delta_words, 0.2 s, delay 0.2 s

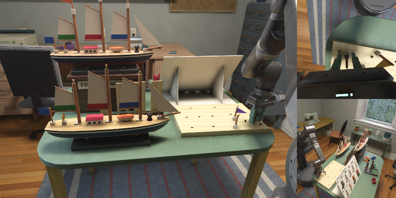R 478 474 777, 0 100 0, -93 0 -37, 31. Base. Camera 524, 1 44 90, 100 -2 0

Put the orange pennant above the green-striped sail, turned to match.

R right 0 close 31 B500500500
